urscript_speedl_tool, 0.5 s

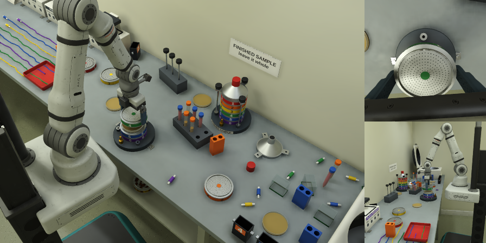R -194 1082 1070, 0 100 1, 76 1 -65, 107. Base. Camera 1203, 0 72 69, 100 0 0

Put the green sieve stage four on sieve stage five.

speedl(in_tool([-0.014, 0.001, 0.012, 0.00, 0.00, 0.00]), a=5)
rq_move(30)
set_base([0.000, 0.000, 0.000])
